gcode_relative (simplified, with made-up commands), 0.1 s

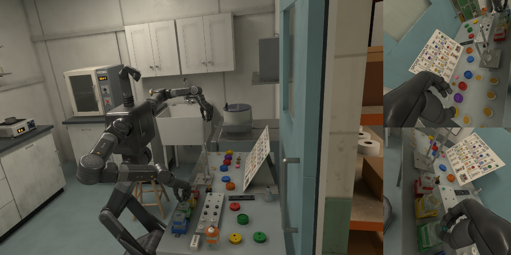R 338 -281 109, 0 0 -100, 64 76 0, 9, tips 15 33 125, 24 55 126, 6 58 126, -10 41 60, -22 41 54. L 350 415 303, 0 0 -100, -77 64 0, 27, tips 15 -26 125, 24 -67 125, 6 -68 125, -10 -40 66, -21 -39 60. Base. Camera 720 -1376 867, -25 92 -32, 97 23 -10

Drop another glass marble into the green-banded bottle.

T1 G91 G1 X0.0 Y0.0 Z0.0 A0.0 B0.0 C0.0 S8.8
T1 M100 (thumb) 0.0 -2.0 0.0
T1 M100 (index) 0.1 2.1 -0.1
T1 M100 (middle) 0.0 2.1 -0.1
T2 G91 G1 X0.0 Y0.0 Z0.0 A0.0 B0.0 C0.0 S27.0
